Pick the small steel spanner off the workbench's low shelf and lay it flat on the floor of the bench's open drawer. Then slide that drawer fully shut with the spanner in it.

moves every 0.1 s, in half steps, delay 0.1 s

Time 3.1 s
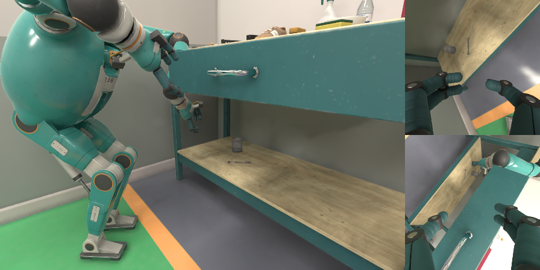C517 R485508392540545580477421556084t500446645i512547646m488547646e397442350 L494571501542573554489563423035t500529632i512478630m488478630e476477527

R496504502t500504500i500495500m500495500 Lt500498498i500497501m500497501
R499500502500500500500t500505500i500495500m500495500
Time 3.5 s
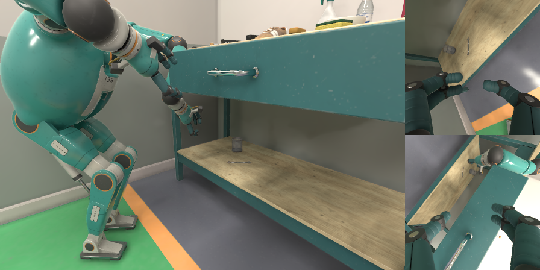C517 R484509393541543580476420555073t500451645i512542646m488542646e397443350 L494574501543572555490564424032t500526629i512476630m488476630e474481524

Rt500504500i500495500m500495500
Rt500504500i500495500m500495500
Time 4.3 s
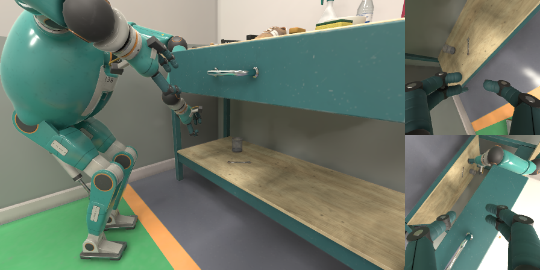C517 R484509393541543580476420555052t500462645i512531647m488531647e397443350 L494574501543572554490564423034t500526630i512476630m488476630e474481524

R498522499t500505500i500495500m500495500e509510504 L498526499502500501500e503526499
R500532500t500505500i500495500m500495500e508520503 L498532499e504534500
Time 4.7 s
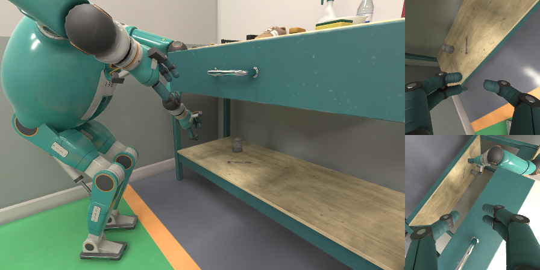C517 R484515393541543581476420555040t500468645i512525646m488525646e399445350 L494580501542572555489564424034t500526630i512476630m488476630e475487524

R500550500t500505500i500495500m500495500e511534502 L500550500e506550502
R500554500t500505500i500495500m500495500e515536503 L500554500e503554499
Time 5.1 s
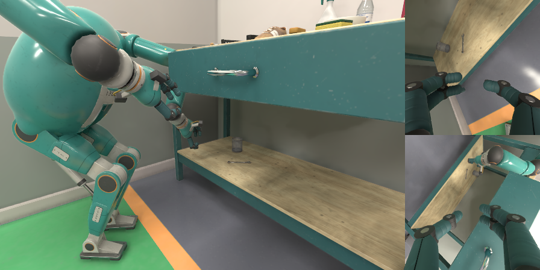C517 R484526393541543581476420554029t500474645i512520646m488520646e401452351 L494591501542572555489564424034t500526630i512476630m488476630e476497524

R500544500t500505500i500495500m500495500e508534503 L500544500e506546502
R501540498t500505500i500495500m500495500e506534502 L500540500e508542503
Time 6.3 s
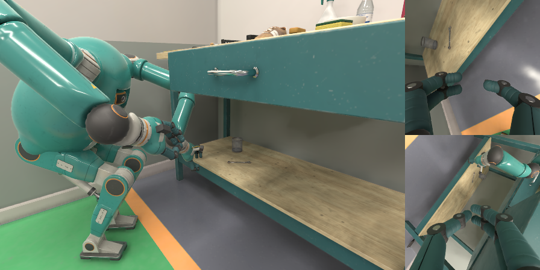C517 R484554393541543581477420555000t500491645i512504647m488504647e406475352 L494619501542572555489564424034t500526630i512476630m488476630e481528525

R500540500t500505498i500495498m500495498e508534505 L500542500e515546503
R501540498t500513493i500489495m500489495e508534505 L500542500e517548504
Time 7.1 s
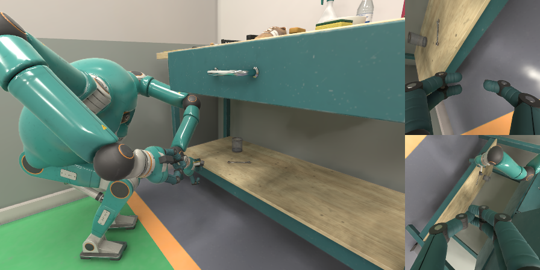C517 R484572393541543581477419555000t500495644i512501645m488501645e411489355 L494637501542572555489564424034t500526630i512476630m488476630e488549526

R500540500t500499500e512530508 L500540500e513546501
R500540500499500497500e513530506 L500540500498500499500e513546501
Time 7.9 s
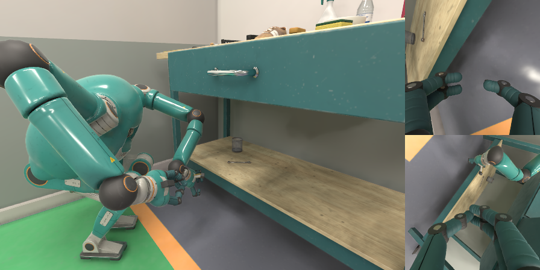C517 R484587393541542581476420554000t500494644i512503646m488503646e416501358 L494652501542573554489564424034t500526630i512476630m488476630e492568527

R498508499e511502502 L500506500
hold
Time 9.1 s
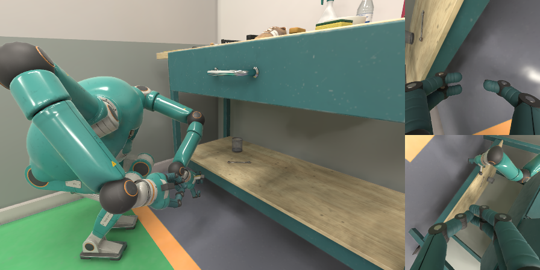C517 R484589393541542581476420554000t500494644i512502646m488502646e418502359 L494654501542572555490564424034t500526630i512476630m488476630e492570527

L538482508495490511500
L556474512492484516500
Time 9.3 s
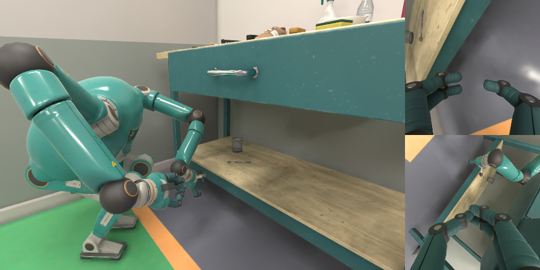C517 R484589393541542581476420554000t500494644i512502646m488502646e418502359 L497652502540574554490562423034t500526630i512476630m488476630e493569528

L571470519487482520500
L584464528483482522500
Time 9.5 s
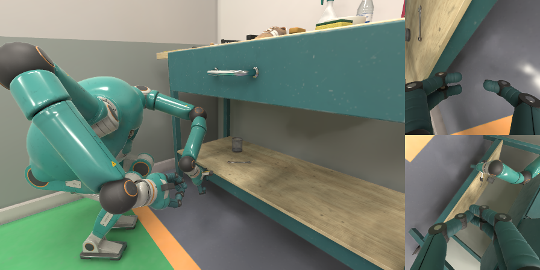C517 R484589393541542581476420554000t500494644i512502646m488502646e418502359 L501651502533577555490561421034t500526630i512476630m488476630e495566532

L589462536482482524500
L591464544480484523500
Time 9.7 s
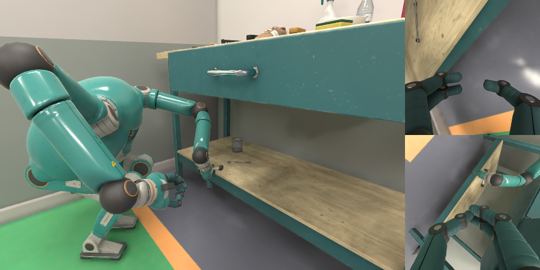C517 R484589393541542581476420554000t500494644i512502646m488502646e418502359 L512646506520584551491553416034t500526630i512476630m488476630e497561539

L591466551480486520500
L586470558479490518500
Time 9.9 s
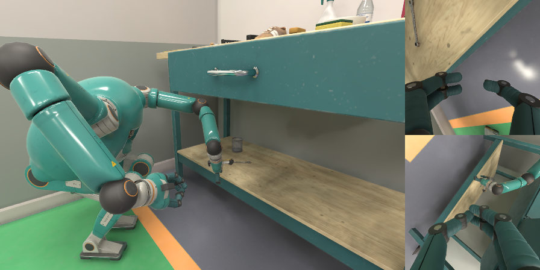C517 R484589393541542581476420554000t500494644i512502646m488502646e418502359 L521642511510588546492546412034t500526630i512476630m488476630e499557546

L581474566478492516500
L574484576477494514500
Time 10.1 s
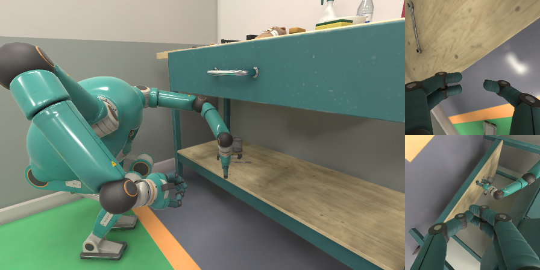C517 R484589393541542581476420554000t500494644i512502646m488502646e418502359 L531639517502592539493539408034t500526630i512476630m488476630e499554553

L568494582477494509500
L561500589478496508500
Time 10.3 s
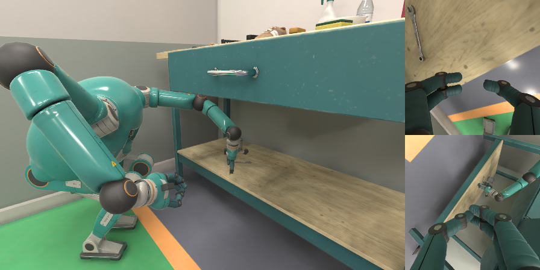C517 R484589393541542581476420554000t500494644i512502646m488502646e418502359 L538638525497595531493530405034t500526630i512476630m488476630e498553560

L552502593479500503500
L546500599478500500500
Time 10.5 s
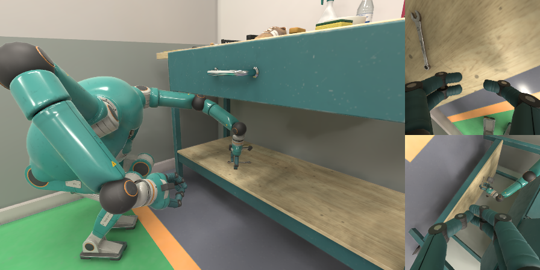C517 R484589393541542581476420554000t500494644i512502646m488502646e418502359 L545638534494597523494522403034t500526630i512476630m488476630e497553566

L539498601479500499500
L532496599483502496500
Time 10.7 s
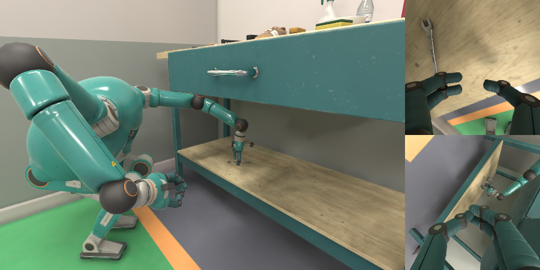C517 R484589393541542581476420554000t500494644i512502646m488502646e418502359 L548638542494598517494516402034t500526630i512476630m488476630e495554572

L524496596484502495500
L518496590485502493500
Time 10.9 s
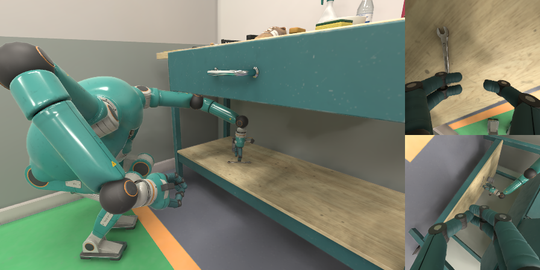C517 R484589393541542581476420554000t500494644i512502646m488502646e418502359 L553638555495599509494509401034t500526630i512476630m488476630e493554578

L512500577487502494500
L506510556492502495500
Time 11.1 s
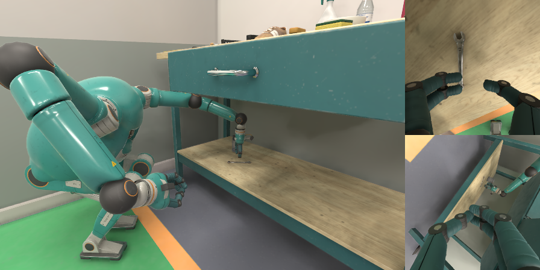C517 R484589393541542581476420554000t500494644i512502646m488502646e418502359 L555637564498600503493503400034t500526630i512476630m488476630e490554584

L502520542496502495500
L500516522
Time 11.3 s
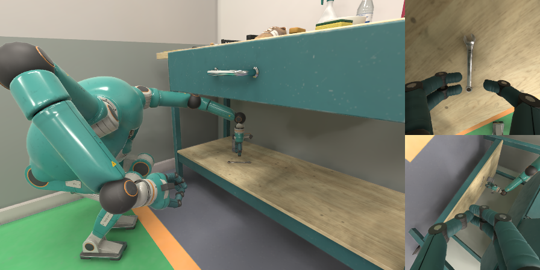C517 R484589393541542581476420554000t500494644i512502646m488502646e418502359 L555639570499600500493500400034t500526630i512476630m488476630e488555587

hold
L501502498
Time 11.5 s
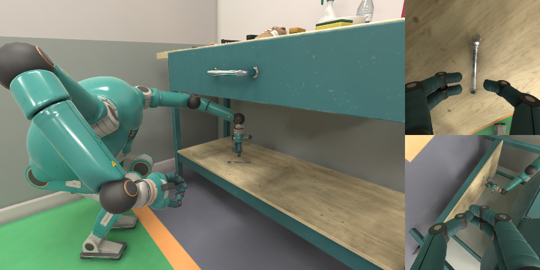C517 R484589393541542581476420554000t500494644i512502646m488502646e418502359 L555640572500600500492500400034t500526630i512476630m488476630e487555588

hold
hold
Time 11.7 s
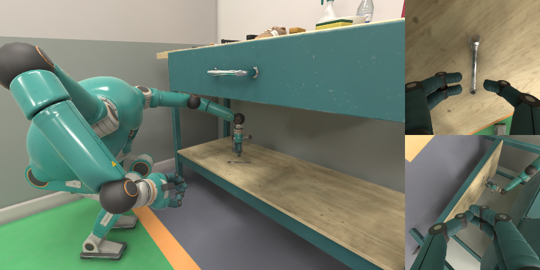C517 R484589393541542581476420554000t500494644i512502646m488502646e418502359 L555640572500600500492500400034t500526630i512476630m488476630e487556588

L499516497500498500500
L498534496500496500500
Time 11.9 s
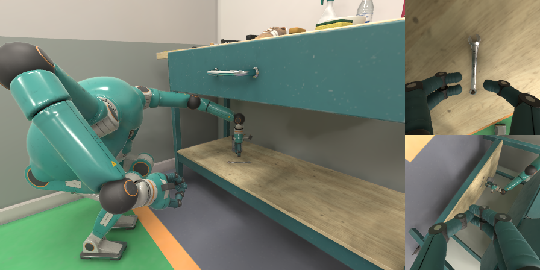C517 R484589393541542581476420554000t500494644i512502646m488502646e418502359 L555640572500600500492500400034t500526630i512476630m488476630e487556587

L498542496500494500500
L499538497
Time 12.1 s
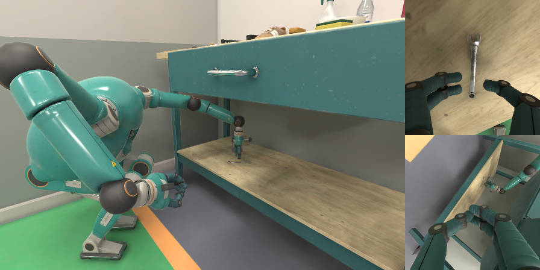C517 R484589393541542581476420554000t500494644i512502646m488502646e418502359 L555645571500600500494500400034t500526630i512476630m488476630e487558586

L499534497500498500500
L500530500
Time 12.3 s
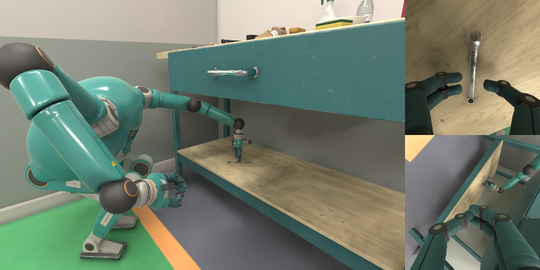C517 R484589393541542581476420554000t500494644i512502646m488502646e418502359 L555649571500600500496500400034t500526630i512476630m488476630e488560585

L500526500
L500522500
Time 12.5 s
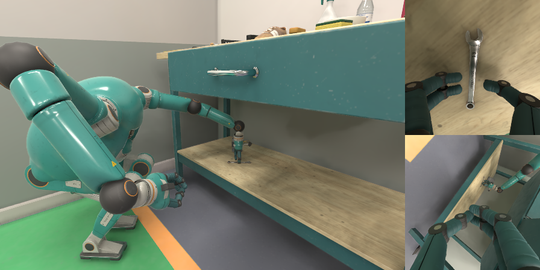C517 R484589393541542581476420554000t500494644i512502646m488502646e418502359 L555652571500600500496500400034t500526630i512476630m488476630e488562583

L500520500
L500514500
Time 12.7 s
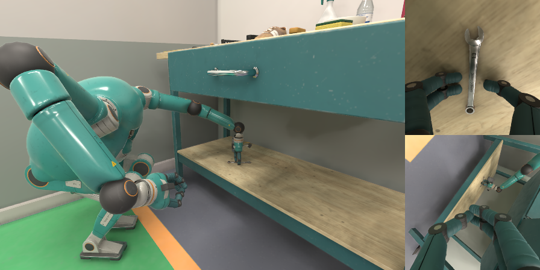C517 R484589393541542581476420554000t500494644i512502646m488502646e418502359 L555654571500600500496500400033t500526629i512476630m488476630e488564582

L499512502m500499501
L499512502i500499501
hold
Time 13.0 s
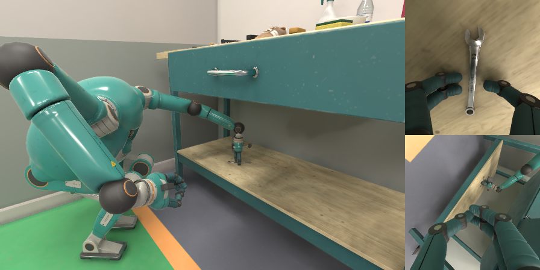C517 R484589393541542581476420554000t500494644i512502646m488502646e418502359 L555654571500600500496500400033t500526629i512476630m488476630e488564581

Li500498501
Li500498502m500498502
L499508502t500500502
L499502502t500496502i500503502m500502502
Lt500495501i500504501m500504501
L499504502t500495500i500505500m500505500
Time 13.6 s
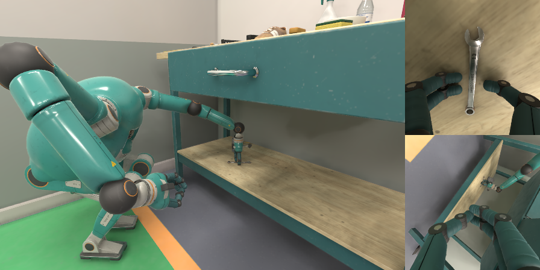C517 R484589393541542581476420554000t500494644i512502646m488502646e418502359 L555654571500600500496500400033t500526630i512476631m488476630e488564582

Lt500496500i500505500m500505500
Li500505500m500505500
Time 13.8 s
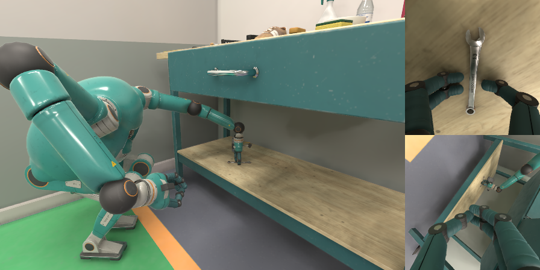C517 R484589393541542581476420554000t500494644i512502646m488502646e418502359 L555654571500600500496500400026t500522630i512479631m488479631e488564582

Lt500498500i500505500m500505500
Lt500497500i500505500m500505500
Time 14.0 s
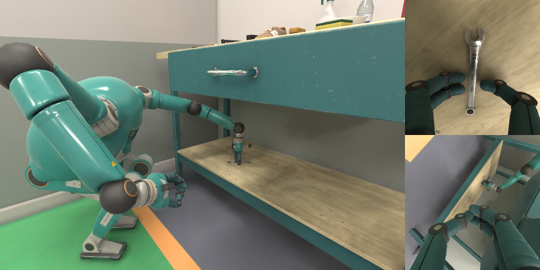C517 R484589393541542581476420554000t500494644i512502646m488502646e418502359 L555654571500600500496500400022t500521630i512482631m488481630e488564582

Lt500497500i500505500m500505500
Lt500496500i500505500m500505500
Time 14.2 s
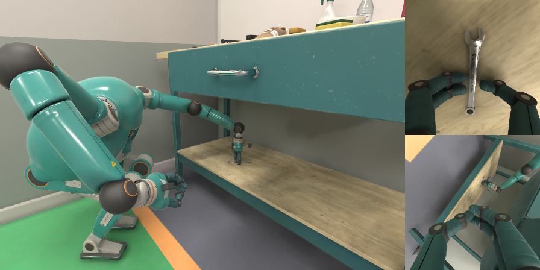C517 R484589393541542581476420554000t500494644i512502646m488502646e418502359 L555654571500600500496500400018t500520629i512484630m488484630e488564582

Lt500496500i500505500m500505500
Lt500496500i500505500m500505500
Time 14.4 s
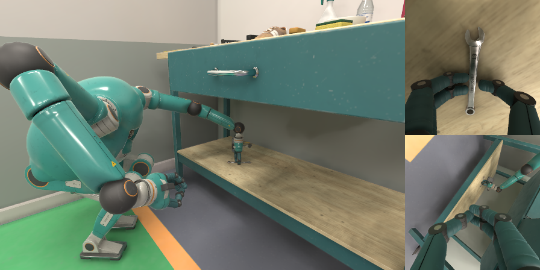C517 R484589393541542581476420554000t500494644i512502646m488502646e418502359 L555654571500600500496500400013t500517629i512487630m488487630e488564582

Lt500496500i500505500m500505500
Lt500501500i500500501m500502500
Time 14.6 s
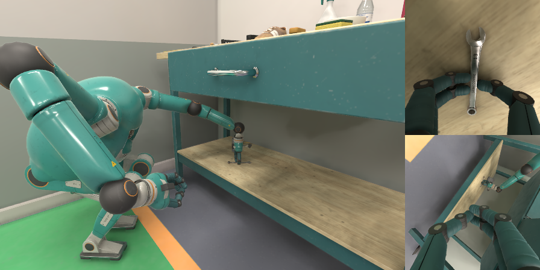C517 R484589393541542581476420554000t500494644i512502646m488502646e418502359 L555654571500600500496500400008t500515629i512490630m488490630e488564582

Lt500498499i500501499m500501499
L498502499t500498498i500502498
L498496499t500496498i500503499m500502499
